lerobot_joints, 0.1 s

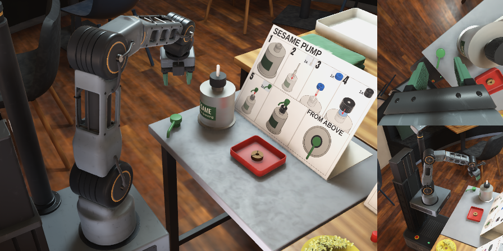R joints -31 3 107 11 58 141, 406 240 174, 10 25 -96, 90 -43 -1, 57. Torso joints 343. Base. Camera -174 -798 885, 41 69 -60, 86 -52 -1
{"j1.pos": -30.7, "j2.pos": 2.8, "j3.pos": 107.5, "j4.pos": 10.9, "j5.pos": 57.6, "j6.pos": 141.3, "grip.pos": 61, "t1.pos": 342.9, "forward.pos": 0.0, "left.pos": 0.0, "turn_left.pos": 0.0}

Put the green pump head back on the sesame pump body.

{"j1.pos": -29.9, "j2.pos": 3.7, "j3.pos": 115.4, "j4.pos": 17.8, "j5.pos": 47.1, "j6.pos": 128.1, "grip.pos": 61, "t1.pos": 342.9, "forward.pos": 0.0, "left.pos": 0.0, "turn_left.pos": 0.0}
